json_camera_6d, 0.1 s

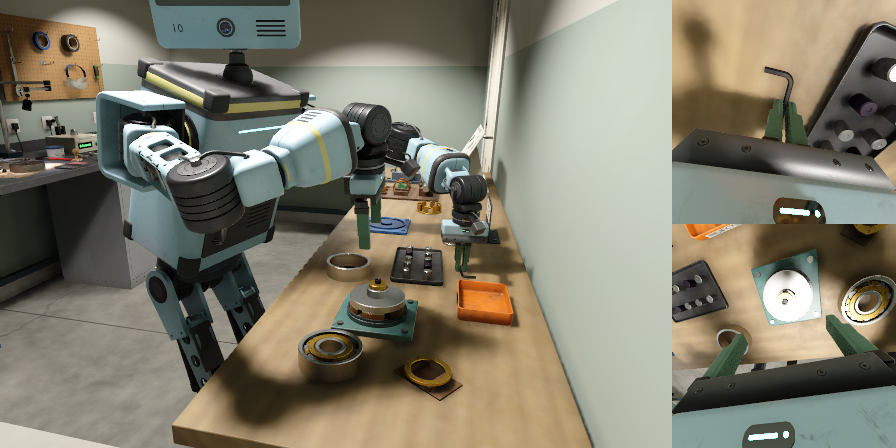R 68 10 907, 7 91 40, -25 41 -88, 110. L 329 112 1212, 0 96 29, -99 -4 12, 6. Base. Camera 478, 0 -96 -30
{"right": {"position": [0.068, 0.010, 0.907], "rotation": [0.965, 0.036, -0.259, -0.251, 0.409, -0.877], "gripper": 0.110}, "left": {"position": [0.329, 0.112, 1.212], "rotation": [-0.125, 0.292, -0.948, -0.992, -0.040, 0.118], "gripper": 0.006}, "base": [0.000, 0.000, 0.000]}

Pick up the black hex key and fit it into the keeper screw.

{"right": {"position": [0.068, 0.014, 0.914], "rotation": [0.967, 0.061, -0.249, -0.255, 0.344, -0.904], "gripper": 0.110}, "left": {"position": [0.329, 0.111, 1.212], "rotation": [-0.125, 0.291, -0.949, -0.992, -0.039, 0.119], "gripper": 0.000}, "base": [0.000, 0.000, 0.000]}
